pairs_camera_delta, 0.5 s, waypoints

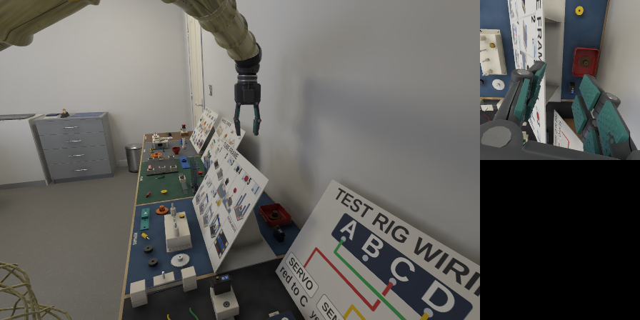R 24 -105 806, 0 94 33, 100 -3 7, 47. Camera 520, 1 -94 -34

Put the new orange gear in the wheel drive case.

position x=-168 y=+39 z=+30 rotation rx=-0.5 ry=+30.1 rz=+11.1
